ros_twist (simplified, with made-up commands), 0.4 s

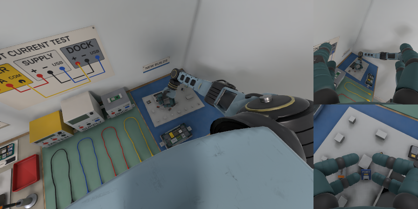R 431 -251 25, -28 59 -76, 90 43 0, 18, tips 19 -17 109, 19 17 109, -19 17 109, -19 -17 109. L 427 312 652, 25 -96 -7, -88 -26 40, 112, tips 19 66 131, 19 -66 131, -19 -66 131, -19 66 131. Base. Head -28 60. Camera 113 -31 719, 44 -24 -87, -48 -88 0

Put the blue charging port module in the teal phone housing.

right_twist: {linear: {x: 0.000, y: 0.001, z: -0.005}, angular: {x: 0.00, y: 0.00, z: 0.00}}
right_gripper: {position: 0.018}
right_thumb: {thumb_x: 0.000, thumb_y: 0.000, thumb_z: 0.000}
right_index: {index_x: 0.000, index_y: 0.000, index_z: 0.000}
right_middle: {middle_x: 0.000, middle_y: 0.000, middle_z: 0.000}
right_ring: {ring_x: 0.000, ring_y: 0.000, ring_z: 0.000}
left_twist: {linear: {x: 0.000, y: 0.000, z: 0.000}, angular: {x: 0.00, y: 0.00, z: 0.00}}
left_gripper: {position: 0.112}
left_thumb: {thumb_x: 0.000, thumb_y: 0.000, thumb_z: 0.000}
left_index: {index_x: 0.000, index_y: 0.000, index_z: 0.000}
left_middle: {middle_x: 0.000, middle_y: 0.000, middle_z: 0.000}
left_ring: {ring_x: 0.000, ring_y: 0.000, ring_z: 0.000}
cmd_vel: {linear: {x: 0.000, y: 0.000}, angular: {z: 0.000}}
head: {pan: 0.00, tilt: 0.00}
